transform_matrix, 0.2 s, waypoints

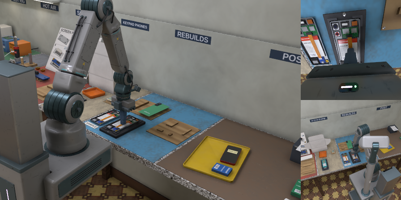R 425 10 35, 0 0 -100, -15 -99 0, 0. Base. Camera -716 -830 771, 78 48 -40, 53 -85 3
matrix: 0.989 -0.147 -0.002 0.425 -0.147 -0.989 -0.003 0.010 -0.001 0.003 -1.000 0.035; gripper: 0.000
base: 0.000 0.000 0.000

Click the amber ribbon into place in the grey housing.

matrix: 0.989 -0.147 -0.003 0.426 -0.147 -0.989 -0.003 0.010 -0.002 0.003 -1.000 0.036
